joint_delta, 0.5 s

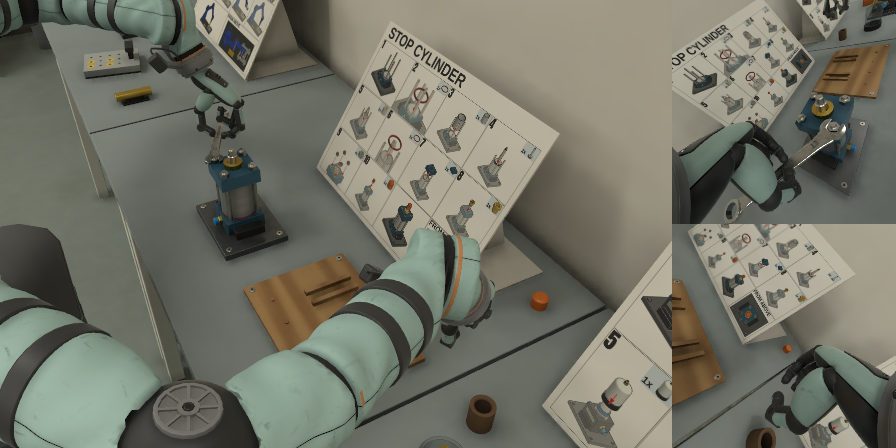R joints 63 77 -62 90 94 -49 24, 583 -343 108, 0 0 -100, 94 34 0, 6, tips 15 26 91, 15 53 92, 6 36 62. L joints 58 70 -51 113 100 -72 51, 471 189 123, -28 -13 -95, -87 47 19, 3, tips 15 -27 91, 15 -48 92, 5 -37 52. Torso joints 234. Camera 221 -711 687, 36 68 -64, 88 -47 0

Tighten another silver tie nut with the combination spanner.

R500500500500500501499499t500499500m500500500 L504487502480521497450497t501494498i501504498m500500500
